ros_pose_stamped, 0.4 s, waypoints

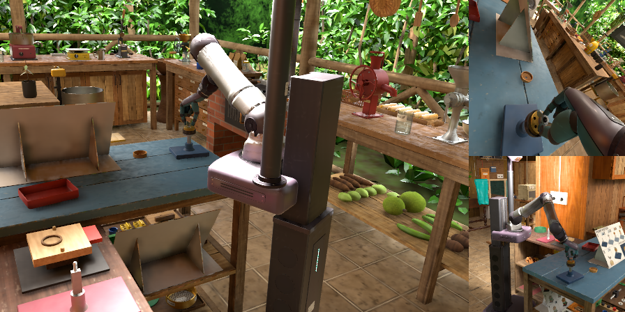R 610 -290 146, 0 0 -100, 92 40 0, 8, tips 15 29 124, 16 60 125, 6 44 72, -10 40 64, -21 39 58. Base. Camera -553 1037 626, 53 -78 -34, -81 -58 5
pose: {position: {x: 0.6099, y: -0.2902, z: 0.1464}, orientation: {x: -0.547, y: -0.837, z: 0.003, w: 0.000}}
gripper: {position: 0.0078}
thumb: {thumb_x: 0.0152, thumb_y: 0.0292, thumb_z: 0.1244}
index: {index_x: 0.0155, index_y: 0.0604, index_z: 0.1253}
middle: {middle_x: 0.0065, middle_y: 0.0437, middle_z: 0.0723}
ring: {ring_x: -0.0097, ring_y: 0.0402, ring_z: 0.0643}
little: {little_x: -0.0210, little_y: 0.0391, little_z: 0.0582}
base: {forward: 0.0000, left: 0.0000, turn_left: 0.000}

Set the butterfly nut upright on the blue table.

pose: {position: {x: 0.6099, y: -0.2902, z: 0.1499}, orientation: {x: -0.506, y: -0.863, z: 0.000, w: -0.003}}
gripper: {position: 0.0000}
thumb: {thumb_x: 0.0171, thumb_y: 0.0482, thumb_z: 0.1184}
index: {index_x: 0.0185, index_y: 0.0413, index_z: 0.1183}
middle: {middle_x: 0.0065, middle_y: 0.0437, middle_z: 0.0684}
ring: {ring_x: -0.0096, ring_y: 0.0401, ring_z: 0.0597}
little: {little_x: -0.0200, little_y: 0.0391, little_z: 0.0552}
base: {forward: 0.0001, left: -0.0001, turn_left: 0.000}
